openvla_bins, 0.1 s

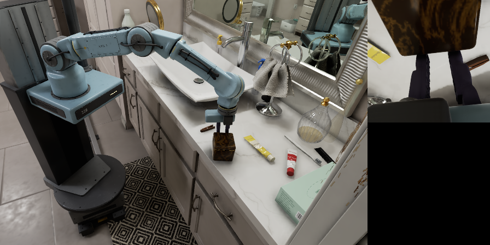R 159 31 909, 4 79 61, -100 2 4, 21. Base. Camera 1489, 4 -79 -62

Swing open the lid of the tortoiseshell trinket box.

128 128 128 128 128 128 74 128 128 128
